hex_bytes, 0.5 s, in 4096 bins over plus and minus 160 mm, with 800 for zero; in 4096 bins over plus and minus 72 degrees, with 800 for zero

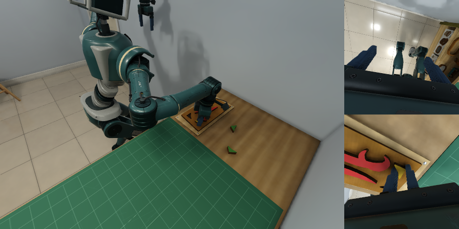R 154 548 517, -8 100 -2, -12 -3 -99, 19. L -166 309 1190, 0 100 0, 68 0 -73, 110. Base. Camera 578, 2 70 72, 100 -4 0

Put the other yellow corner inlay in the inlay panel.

800800800800800800B02800800800800800800000800800800
